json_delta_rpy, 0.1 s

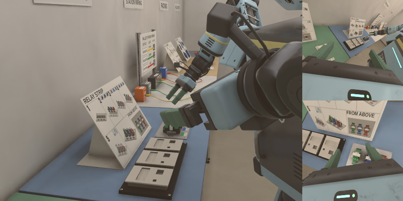R 141 -650 174, 68 -3 -73, -6 -100 -1, 77. L 417 179 425, 9 -94 -34, -94 -19 29, 110. Base. Camera 607 549 542, -28 -92 -28, -95 30 -3

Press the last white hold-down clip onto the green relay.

{"right": {"position": {"x": 0.6, "y": 0.0, "z": 6.2}, "grip": 0.73}}
